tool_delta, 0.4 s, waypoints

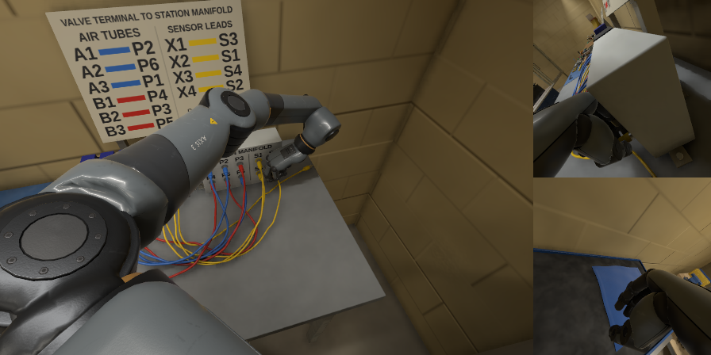R 541 334 -94, -1 100 0, 83 1 -55, 23, tips 17 27 123, 25 66 124, 6 66 125, -13 40 67. L 31 597 550, -9 99 7, 94 6 34, 6, tips 16 -36 124, 25 -60 126, 6 -58 125, -13 -42 57. Base. Head 35 48. Camera 650, 0 74 67, 100 0 0

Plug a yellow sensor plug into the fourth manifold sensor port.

R502499500500500500499t500500500i500500500m500501500r500500500 L512504502500501500494t504477491i499515495m500510495r500500500 B500500500 E500500
